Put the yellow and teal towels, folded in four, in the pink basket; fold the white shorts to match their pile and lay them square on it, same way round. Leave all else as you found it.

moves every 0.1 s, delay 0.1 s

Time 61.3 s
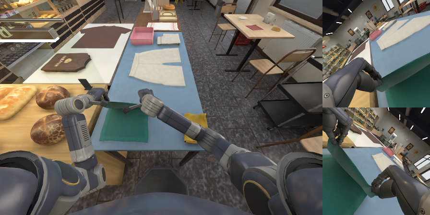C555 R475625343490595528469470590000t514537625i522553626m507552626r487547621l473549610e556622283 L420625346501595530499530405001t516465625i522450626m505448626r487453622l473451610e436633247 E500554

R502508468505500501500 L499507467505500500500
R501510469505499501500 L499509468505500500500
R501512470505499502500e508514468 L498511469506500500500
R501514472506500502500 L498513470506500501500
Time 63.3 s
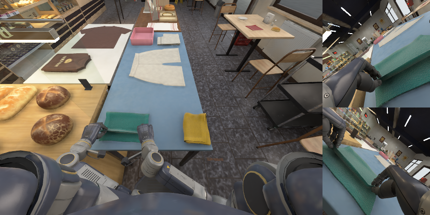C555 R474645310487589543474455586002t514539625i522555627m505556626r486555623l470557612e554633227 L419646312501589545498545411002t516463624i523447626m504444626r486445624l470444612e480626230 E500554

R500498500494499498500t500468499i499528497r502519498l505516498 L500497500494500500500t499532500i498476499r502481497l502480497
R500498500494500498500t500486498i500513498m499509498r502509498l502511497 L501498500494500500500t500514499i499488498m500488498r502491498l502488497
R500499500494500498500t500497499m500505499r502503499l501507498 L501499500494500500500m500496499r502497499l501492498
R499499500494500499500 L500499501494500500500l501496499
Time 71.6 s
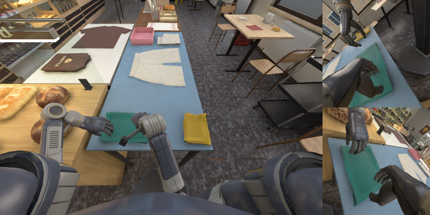C555 R474632308500600500439500580039t515520624i521574625m504574625r488575622l473577610e515623228 L422644305500600500400500493039t515480624i521426625m504425625r488425622l472423610e405621238 E500554

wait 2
R500502499500501501500
R499505499501501502500
R499509498501501503500
R499512498502502504500
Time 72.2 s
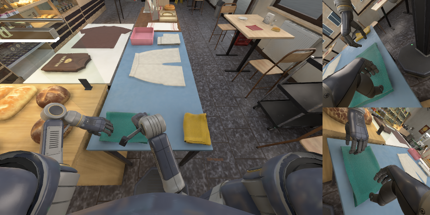C555 R473633308499600501440499580039t515520624i521574625m504574625r488575622l473577610e516623228 L422644305500600500400500492039t515480624i521426625m504425625r488425622l472423610e405621238 E500554

R498514499502502505500
R498515500503503506500e520508494
R498515502504504508500e524508494
R499514504504504509500
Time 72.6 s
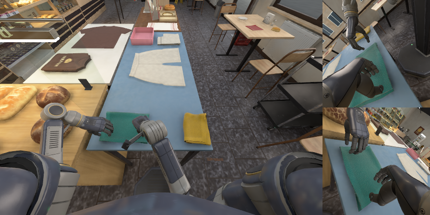C555 R471640308490599505444490582039t515520624i521574625m504574625r488575622l473577610e528628225 L422644305500600500400500492039t515480624i521426625m504425625r488425622l472423610e405621238 E500554

R500511508505504511500
R500507512506505513500
R500500516507505516500
R500491520509504518500e538508517
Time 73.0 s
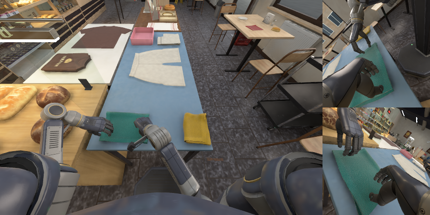C555 R470644312476596513452477584039t515520624i521574625m504574625r488575622l473577610e538631226 L422644305500600500400500492039t515480624i521426625m504425625r488425622l472423610e405621238 E500554

R498484522509502519500e539507525
R496487520507498514500e535504531
R495498515505494506500e530501537
R493504514504491500500e526499542
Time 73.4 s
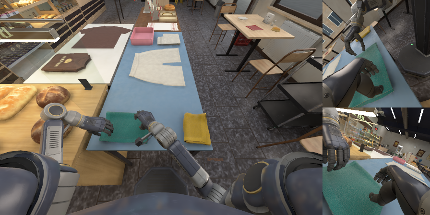C555 R468639322453585524462456581039t515520624i521574625m504574625r488575622l473577610e554634236 L422644305500600500400500492039t515480624i521426625m504425625r488425622l472423610e405621238 E500554

R488499515505490499500e520496548
R487499517504491497500e514492550
R488506516503490491500e507488550
R489512514502489485500e500485550
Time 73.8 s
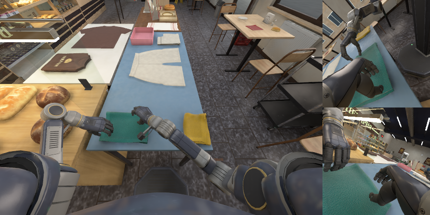C555 R463640329451584523450452572039t515520624i521574625m504574625r488575622l473577610e564632257 L422644305500600500400500492039t515480624i521426625m504425625r488425622l472423610e405621238 E500554

R490511514502489482500e494482549
R489506515502490483500e489479546
R487499514502490484500e484477542
R485491512502491486500e480476538
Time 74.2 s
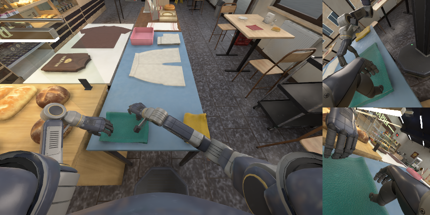C555 R458645337473594518427467560039t515520624i521574625m504574625r488575622l473577610e560622283 L422644305500600500400500492039t515480624i521426625m504425625r488425622l472423610e405621238 E500554

R483485509502492488500e478476533
R482481506502492490500e477476529
R481479503502492492500e477476524
R482478501501493493500e477478519
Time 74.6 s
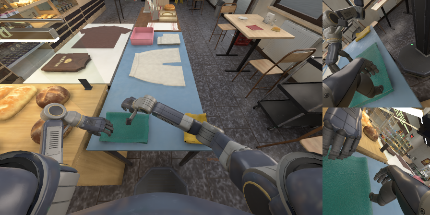C555 R450638341488598518415481548039t515520624i521574625m504574625r488575622l473577610e550611296 L422644305500600500400500492039t515480624i521426625m504425625r488425622l472423610e405621238 E500554

R485480498498494494500e477480515
R491487494493496494500e479485509
R498495491490498495500e484492504
R502500490490499496500e490497500
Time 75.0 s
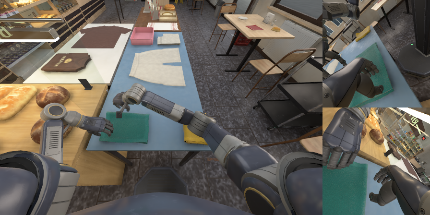C555 R445631339497599511410492542039t515520624i521574625m504574625r488575622l473577610e541604300 L422644305500600500400500492039t515480624i521426625m504425625r488425622l472423610e405621238 E500554

R504502492492500497500
R503501495495500499500
R502500497
hold
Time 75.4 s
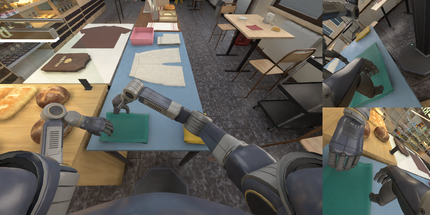C555 R446632336500600500409500542039t515520624i521574625m504574625r488575622l473577610e540604300 L422644305500600500400500492039t515480624i521426625m504425625r488425622l472423610e405621238 E500554

hold
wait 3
R502499499
hold
hold
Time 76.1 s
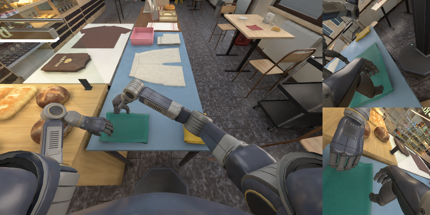C555 R446632336500600500409500542039t515520624i521574625m504574625r488575622l473577610e540604300 L422644305500600500400500492039t515480624i521426625m504425625r488425622l472423610e405621238 E500554

R495500500500499500500
R488500500500497500500 Le494496498
R480502500500496500500 L501500499
R475504501500495500500 Le492494498
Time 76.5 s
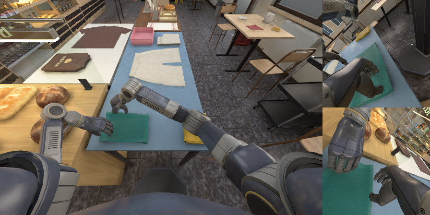C555 R442632337500600500408500539039t515520624i521574625m504574625r488575622l473577610e537603301 L422644305500600500400500492039t515480624i521426625m504425625r488425622l472423610e404620237 E500554

R475506501500495500500 L501500499500500501500
R477508500500495500500 L501500499e493494498
R478510500500495500500 L503500499e492493498
R478511500501496501500 L502501499e494495498
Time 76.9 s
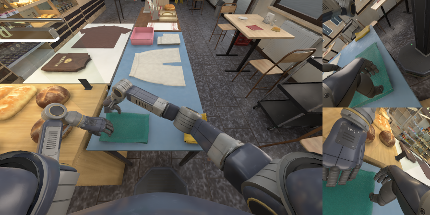C555 R431636337501600499405501532039t515520624i521574625m504574625r488575622l473577610e527597301 L422644305499600500400499492039t515480624i521426625m504425625r488425622l472423610e402618236 E500554

R480514500501496501500 L502503499e498498499
R483517500500496500500 L502504499
R490518500 L502506499
R497517499 L502507499
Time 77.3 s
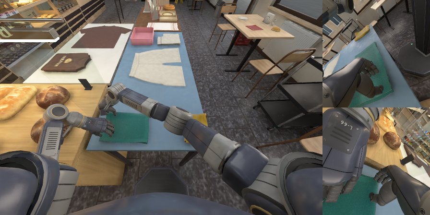C555 R422643338501600499403501526039t515520624i521574625m504574625r488575622l473577610e517593298 L423646305499600500400499493039t515480624i521426625m504425625r488425622l472423610e401617235 E500554

R501514499 L502507499
R502510499 L502506499
R502505499 L501504499
hold
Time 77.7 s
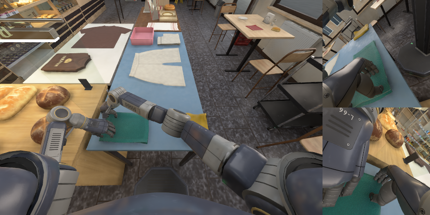C555 R422649338501600499403501526039t515520624i521574625m504574625r488575622l473577610e515594296 L423649305500600500400500492039t515480624i521426625m504425625r488425622l472423610e402618234 E500554

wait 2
R501500499
R501502499 L501500499
R501502499 L501501499
R501503498
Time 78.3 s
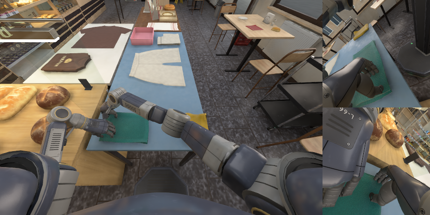C555 R421650338500600500403501526039t515520624i521574625m504574625r488575622l473577610e515594296 L423649305499600500400499492039t515480624i521426625m504425625r488425622l472423610e402618234 E500554

R502503499500499500500t501499500m500501500 L500501499
R502502499 Lt500501500i500499500
R502502498500500500500 L501501500
L501501500
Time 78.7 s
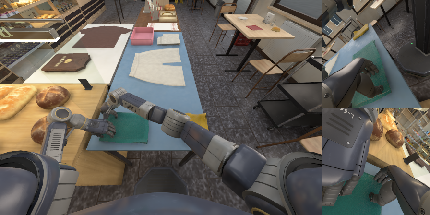C555 R421650338500600500403500525039t515519624i521574625m504574625r488575622l473577610e514594296 L423650305500600500400499492039t515480624i521426625m504425625r488425622l472423610e402619234 E500554

R501503499i500501500
L500501499
R502503498t500500501
Rm501502501
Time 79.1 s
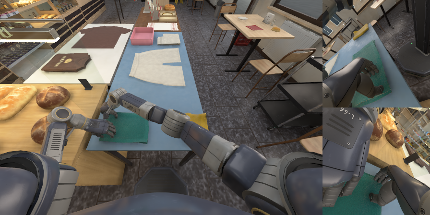C555 R421650338500600500403500526040t515519624i521574625m504574625r488575622l473577610e514594296 L423650305500600500400500492040t515480624i521426625m504425625r488425622l472423610e402619235 E500554

L501501500m500501500
Lt500502500
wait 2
Rt500506499i500496500m499496500r500495500l500496500 Lt500496500i500504500m500505500r500506500l500504500
L500501499
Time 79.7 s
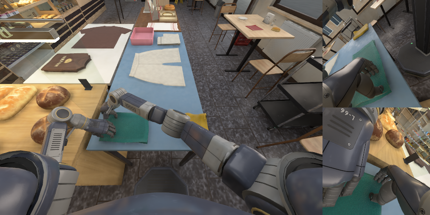C555 R421650338500600500403500526039t515520625i521574625m504574625r488574622l473576610e514594296 L423650305500600500400500492039t515481624i521427625m504426625r488426622l472424610e402619235 E500554

Ri500496500m500496500r500495500 L500502499t500495500i500504500r500506500
Rt500505500i500496500m500496500r500495500l500496500 Lt500496500i500504500m500505500r500506500l500504500
R502504499i500496500m500496500r500495500l500496500 Lt500496500i500504500m500505500r500506500l500504500
Rt500504500i500496500m500496500r500495500l500495500 Lt500496500i500504500r500506500l500505500
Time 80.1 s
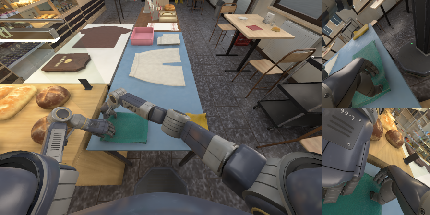C555 R421650338500600500403500526029t515525625i521569625m504569625r488567622l472571610e514594296 L423650305500600500400500492030t515477624i521432625m504432625r488434622l472429610e403619235 E500554

Rt500505500i500495500m500496500r500494500l500495500 L500501500t500495500i500504500m500505500r500506500l501506500
Rt500506500i500495500m500496501r500495500l500494500 Lt500495500i500504500m500505500r500506500l501506500
R502503499i500495500m500496501r500494500l500494500 Lt500494500i500504500m500505500r500506500l500506500
Rt500507499i500494499m500496500r500494500l500494500 Lt500493500i500505500m500506500r500506499l500506500
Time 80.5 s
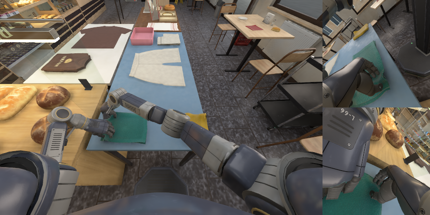C555 R421650338500600500403500526024t515526625i521565626m504565626r488561622l472564610e514594296 L423650305500600500400500492023t515474625i521435625m504436626r487441622l473436610e402619235 E500554

Rt500502499i500494500m500494500r500494500l500494500 Lt500493500i500505500m500506500r500506499l500506500
Ri500494500m500494500r500494500l500494500 Lt500492499i500506500m500506499r500506500l500506499
Ri500494500m500495500r500494500l500494500 L500502499t500491499i500507500m500507499r500505500l500506499
Ri500493500m500494500r500494500l500494500 Lt501496499i500508499m500507499r500505500l500506500
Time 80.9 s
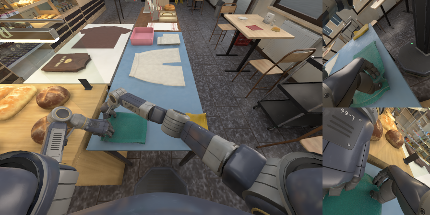C555 R421650338500600500403500526018t515527625i521561626m504559626r488554622l472556610e514594296 L423650305500600500400500492014t514469625i521438627m504440626r487448622l472444609e402619235 E500554

Ri500492499m500494500r500494500l500494500 L500501499m500507499r500505500
Ri500491499m500494500r500495499l501494499 Li500504498m500506499l500505500
Ri500491499m500494500 L500502499m500506499
R503503499i500492499m500494500 Lm500506500
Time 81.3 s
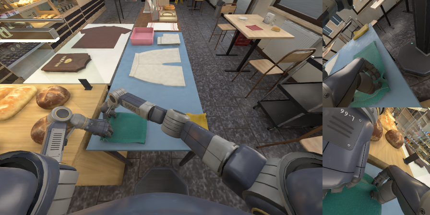C555 R421650338500600500403500526013t515526625i521555626m504554626r487548622l472550609e514594296 L423650305500600500400500492010t514469625i521442626m504446626r487452622l472449609e402619235 E500554

Ri500493498m500493499 Lm500506500
Rt501518496i499491497m500495497 Lt501496499i499500500m500502499r500498500
Rt502532490i498486494m501492495 Lt502482495i499507498m501505497l500498500
R502504499t504542482i497483491m501491494 Lt504469489i499514495m501508495
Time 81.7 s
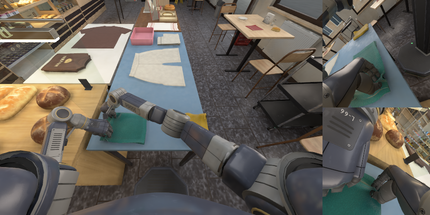C555 R421650338500600500403500526003t515529624i521546624m504548625r488547621l473549609e514594296 L423650305499600500400500493007t514468624i521442625m504448626r487451622l472450609e402619235 E500554

Ri498482491m501490495 Lt506462482i499519492m501511494
Lm501511494r500501500l501500500
Rt505538482i497480490m501490495 Lt506466483m502512494l500501500
Rt505539482m501489495 Li500516493
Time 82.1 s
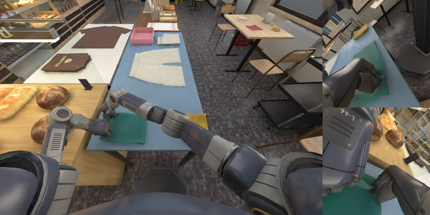C555 R421650338500600500403500526001t515531624i521547625m504547625r488547621l473549609e514594296 L423650305499600500400499492000t514462624i520446624m503448626r487451622l472449609e402619235 E500554

Ll500501500
Lm498513494
Lr500501499
L500502498l500501500
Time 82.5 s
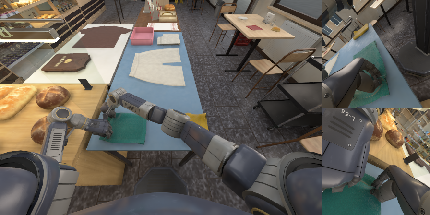C555 R421650338500600500403500526001t516531624i522547625m506547625r488547621l473549609e514594296 L423650305499600500400499492000t516462624i524447624m507448626r487451622l472450609e402619235 E500554

R502503499 Lt504466482
L501502499r500501500
hold
Lm499514493
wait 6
R503499499500500501500 L502497498
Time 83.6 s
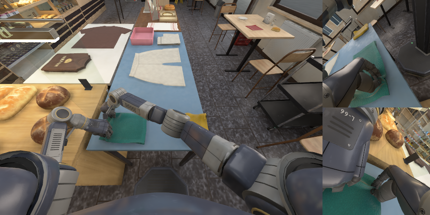C555 R421650338500600500403500526001t516531624i522547625m506547626r488547621l473549609e514594296 L423650305499600500400499492000t516462624i524447624m508448626r487452622l472451609e402619235 E500554

R506494498 L504492498499501501500
R509489498500500503500t504539482 L507487498499501503500
R511484498500500504500 L509483498500500504500
R512484498500499504500 L511484499501500504500e490492503
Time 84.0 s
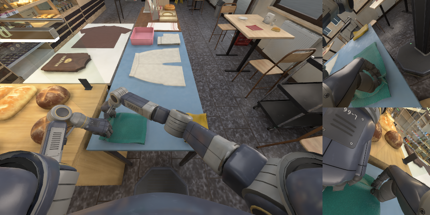C555 R423647338498600500403498526001t516532625i522547625m506547626r488547621l473549609e519597297 L425647305497600499400497493000t516462624i524447624m508447627r487452622l472451609e402618235 E500554

R512486498500499504500 L511487499500500503500e485487502
R509490499500499503500 L509490498500500502500e489490503
R506494499 L507493499500500502500
R504497499
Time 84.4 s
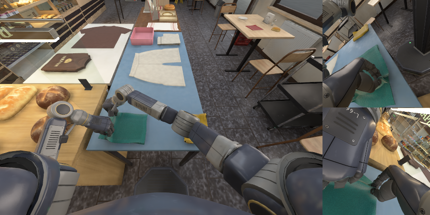C555 R427641338492600500403492524000t516532625i522547625m506548626r488547621l473549609e526601298 L429641305492600500401492493000t516462624i524447624m508448627r487453622l472451609e397614237 E500554

hold
hold
hold
R497501499500500498500 L498502499501500498500
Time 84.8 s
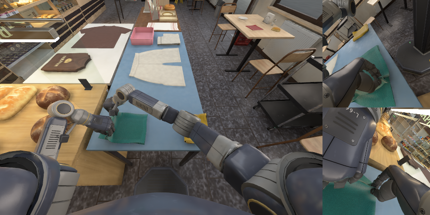C555 R428641338492600500403492524000t516532625i522547625m506548626r488547621l473549609e527601298 L429640305491600499401491493000t516462624i524447624m508448627r487453622l472451609e397614237 E500554

R493504499500500496500 L495505499501500495500
R491507499500501495500 L491508500500500494500
R489509499501501495500 L490510500500500495500
R491510500 L492511500500500497500
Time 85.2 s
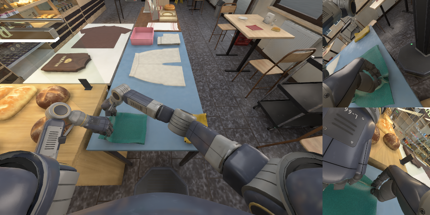C555 R425644338498600500403498525000t516532625i522547625m506548626r488547621l473549609e522597298 L426643305498600500400498493000t516462624i524447624m508447627r487453622l472451609e398615235 E500554

R495510499 L494509500
R498508499500500500500 L496506500
R499505499 L498504499
R499502499 L499503499
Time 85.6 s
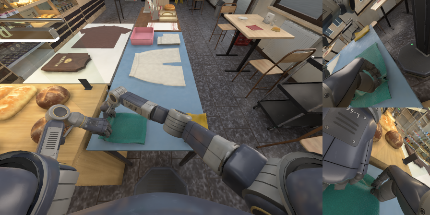C555 R422648338500600500403500525000t516532625i522547625m506548626r488547621l473549609e516595296 L423647305500600500400500493000t516462624i524447624m508447627r487453622l472451609e399615234 E500554

hold
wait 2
Lt503467483
L500499499t502478491i497507497m497506496r500493501l498494501
Lt499502499i497490501m497491499r499483501l497483502
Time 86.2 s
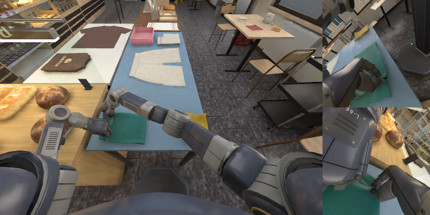C555 R422648338500600500403500525000t516532625i522547625m506548626r488547621l473549609e516595296 L423648305500600500400500493000t516462624i524447624m508447627r487453622l472451609e399616234 E500554

L499499500t499519501i498480501m498482499r500475500l499477501
Lt500523501i498478501m498478499r500482500l502478499
L499500499r501491499
L499500499t500507500i499494500m499492500r501493499l502493499
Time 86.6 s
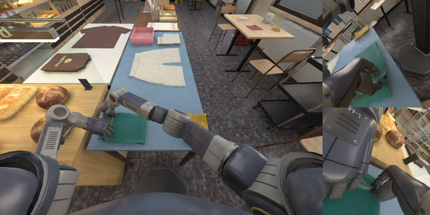C555 R422648338500600500403500525000t516532625i522547625m506548626r488547621l473549609e516595296 L422648306500600500400500493037t515479625i521427625m505428625r487429622l471426610e399615234 E500554

L499499499i500499500
Lr500496500
L499499500
hold
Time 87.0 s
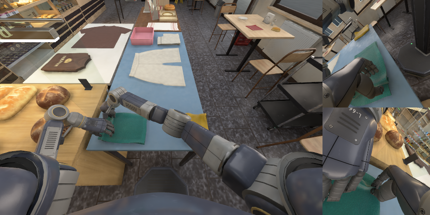C555 R422648338500600500403500525000t516532625i522547625m506548626r488547621l473549609e516595296 L422648306500600500400500493044t515483624i521424625m504424626r488424622l472422609e398615235 E500554

L499499499m500501500
hold
L499499499
hold
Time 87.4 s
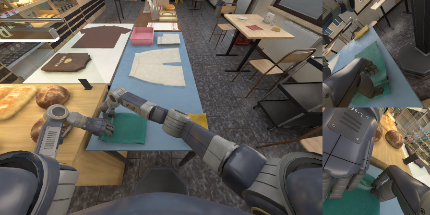C555 R422648338500600500403500525000t516532625i522547625m506548626r488547621l473549609e516595296 L421648306500600500400500493043t515482624i521424625m504424625r487424622l472422609e398615235 E500554

L500500500
hold
hold
hold
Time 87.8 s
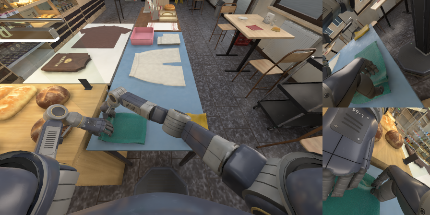C555 R422648338500600500403500525000t516532625i522547625m506548626r488547621l473549609e516595296 L420648306500600500400500493043t515482624i521424625m504424625r487424622l472422609e398615235 E500554

L500501500500499499500
L499503501500499497500
L499504502500500495500
L499504502500500496500
L500502500500500498500
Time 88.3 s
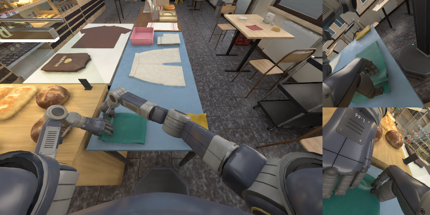C555 R422648338500600500403500525000t516532625i522547625m506548626r488547621l473549609e516595296 L420649307505600500400505492043t515482624i521424625m504424625r487424622l472422609e399615236 E500554

L501500499
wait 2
L501500499
L501501499
L501502499
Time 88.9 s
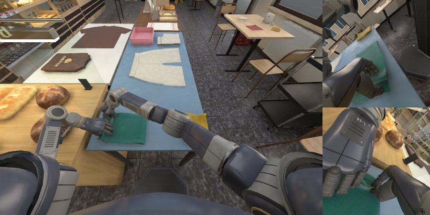C555 R422648338500600500403500525000t516532625i522547625m506548626r488547621l473549609e516595296 L420650307507600500401507492043t515482624i521424625m504425625r487424622l472422609e399615235 E500554

L501502499
L501502499m500499500
hold
hold
L501502499
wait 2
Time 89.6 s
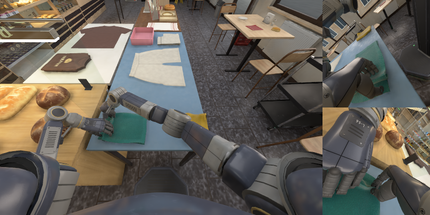C555 R422648338500600500403500525000t516532625i522547625m506548626r488547621l473549609e515595296 L420651307507600500401507492043t515482624i521424625m504424625r487424622l472422609e399616236 E500554

Lt500499500
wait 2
Lt500495500i500505500m500505500r500505500l500504500
hold
Lt500495500i500505500r500505500l500504500
Lt500495500i500506500m500505500r500505500l500504500
Li500506500m500505500r500505500l500505500
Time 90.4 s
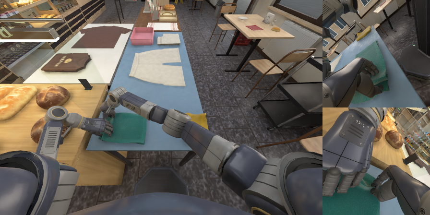C555 R422648338500600500403500525000t516532625i522547625m506548626r488547621l473549609e515595296 L420651307507600500401507492034t515478624i521429626m504429625r487429622l472427609e399616236 E500554

Lt500496500i500506500r500505500
L500503500t500495500i500507500m500505500r500505500l500505500
Lt500495500i500507500r500506500l500505500
L500502499t500494499i500507499m500504500r500506500l500506500
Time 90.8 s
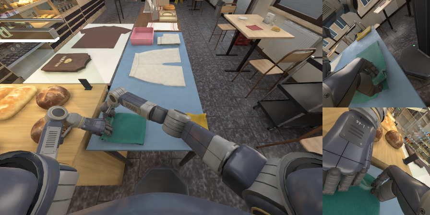C555 R422648338500600500403500525000t516532625i522547625m506548626r488547621l473549609e515595296 L420651307507600500401507492025t514475625i521434626m504434625r487435622l472433609e399616236 E500554

R501500499 Lt501494500i500508499m500505500r500506500l500506500
Lt501494500i500508499r500506500l500506500
Lt501494500i500502499m500505500r500506499l500506500
Lt501497499m500505500r500507499l500506500
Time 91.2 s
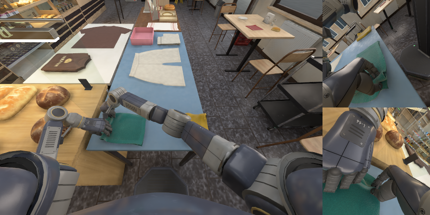C555 R422648338500600500403500525000t516532625i522547625m506548626r488547621l473549609e515595296 L420650307507600500401507492019t514473625i521438626m504438625r487442622l472440610e399616236 E500554

Lm500505500r500507499l500506500
L500502499m500506500l501506500
Lt501488498i500504499m500502499r500499500l501498500
Lt502475492i499511497m500505497
